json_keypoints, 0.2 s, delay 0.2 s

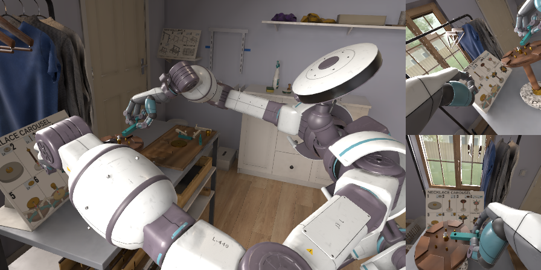R 774 -116 1092, 28 36 -89, 84 -55 4, 1, tips 24 43 133, 28 71 136, 9 56 79. L 912 200 1064, 24 -23 -94, -66 67 -33, 0, tips 45 -96 117, 40 -136 150, 7 -49 81. Base. Camera 538 865 1469, 0 -93 -37, -100 -1 4
{"right": {"points": [741.2, -159.9, 1198.8, 765.8, -110.8, 1091.6, 783.2, -122.2, 1092.4], "thumb": [24.3, 42.6, 132.7], "index": [28.3, 71.2, 135.5], "middle": [8.8, 56.3, 78.9]}, "left": {"points": [883.5, 228.3, 1177.4, 905.4, 207.0, 1060.9, 918.7, 193.6, 1067.6], "thumb": [44.7, -96.2, 117.1], "index": [40.3, -136.2, 149.6], "middle": [7.4, -49.5, 80.7]}, "base": [0.0, 0.0, 0.000]}

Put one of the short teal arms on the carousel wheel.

{"right": {"points": [740.4, -158.6, 1198.6, 765.4, -109.6, 1091.5, 782.2, -120.5, 1092.3], "thumb": [27.6, 55.6, 126.7], "index": [29.9, 58.3, 127.8], "middle": [8.8, 56.4, 79.0]}, "left": {"points": [883.3, 229.4, 1177.3, 905.3, 208.0, 1060.8, 918.5, 194.6, 1067.5], "thumb": [44.6, -95.9, 116.9], "index": [40.2, -136.4, 149.5], "middle": [7.4, -49.5, 80.6]}, "base": [0.1, 0.2, 0.001]}
